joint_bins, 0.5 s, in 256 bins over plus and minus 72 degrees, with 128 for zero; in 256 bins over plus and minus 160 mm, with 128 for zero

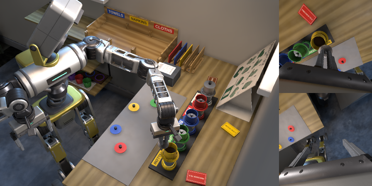R joints 118 64 -83 129 -59 106 -109, 287 -227 349, 0 0 -100, 0 -100 0, 110. L joints 82 24 -72 61 77 -99 7, 572 179 197, -1 -1 -100, -47 -88 1, 11. Torso joints 462. Base. Camera 994 -350 1209, -50 47 -73, 69 72 -2

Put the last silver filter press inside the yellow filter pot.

128 128 128 128 128 128 128 255 129 123 128 110 126 131 115 18 128 128 128 128
